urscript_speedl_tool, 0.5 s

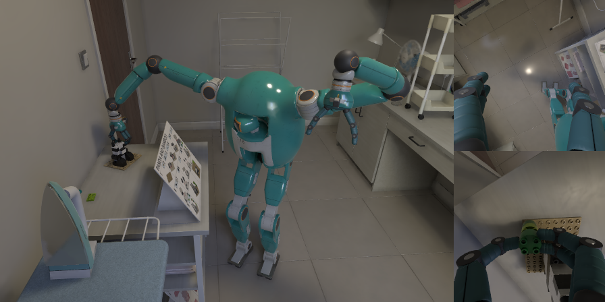R -586 810 1509, 1 100 0, 94 -1 -34, 23, tips 0 -21 129, 12 18 130, -12 19 130. L 340 466 923, -10 97 -20, -89 0 46, 126, tips 0 75 145, 12 -74 147, -12 -74 147. Base. Camera 1618, 0 49 87, 100 1 0

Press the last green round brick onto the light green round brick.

speedl(in_tool([0.000, 0.000, 0.021, 0.00, 0.00, 0.00]), a=5) # right
rq_move(239) # right
set_thumb([0.000, 0.000, 0.000]) # right
set_index([0.000, 0.000, 0.000]) # right
set_middle([0.000, 0.000, 0.000]) # right
speedl(in_tool([0.000, 0.000, 0.000, 0.00, 0.00, 0.00]), a=5) # left
rq_move(0) # left
set_thumb([0.000, 0.000, 0.000]) # left
set_index([0.000, 0.000, 0.000]) # left
set_middle([0.000, 0.000, 0.000]) # left
set_base([0.000, 0.000, 0.000])
